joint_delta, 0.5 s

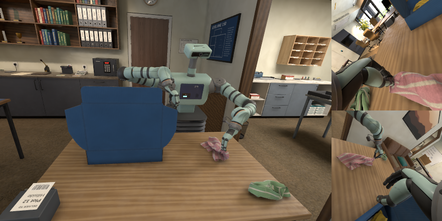R joints 88 93 -54 136 112 -76 63, 412 -197 269, -1 0 -100, 87 49 0, 30, tips 13 18 104, 17 61 105, 3 60 105. L joints 71 40 -52 80 88 -65 18, 617 58 91, 4 -6 -100, -66 75 -7, 0, tips 12 -32 106, 18 -44 106, 3 -44 106. Torso joints 210. Base. Camera 1302 -373 566, -93 14 -35, 13 99 5

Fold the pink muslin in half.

R486521504510501521476499t500500500i500500500m500500500 L545400495275513512400500t503473489i498516493m501508496 B500500500
